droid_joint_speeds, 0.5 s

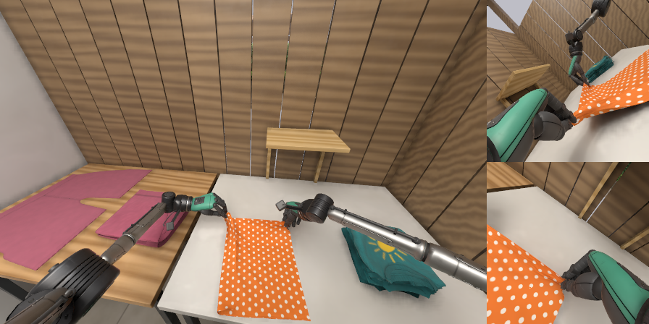R joints 65 38 -82 89 44 -50 57, 563 -85 859, -4 16 -99, 99 13 -2, 0, tips 17 48 124, 23 55 127, 5 48 126, -13 47 122, -28 49 109. L joints 43 27 -29 44 120 -75 -106, 569 169 864, 22 -62 -76, -11 76 -65, 0, tips 13 -49 122, 22 -51 126, 4 -46 124, -13 -47 122, -28 -49 109. Torso joints 311. Base. Camera 118 14 1391, 85 13 -51, 15 -99 -1

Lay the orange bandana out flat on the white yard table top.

[0.03, -0.18, -0.02, -0.31, 0.16, -0.06, -0.16, 1.00, 0.000, 0.000, 0.000, 0.000, 0.000, 0.000, 0.000, 0.000, 0.000, 0.000, 0.000, 0.000, 0.000, 0.000, 0.000, 0.09, -0.10, -0.01, -0.20, -0.08, 0.13, -0.04, 1.00, 0.000, 0.000, 0.000, 0.000, 0.000, 0.000, 0.000, 0.000, 0.000, 0.000, 0.000, 0.000, 0.000, 0.000, 0.000, 0.000, 0.000, 0.000, 0.000]
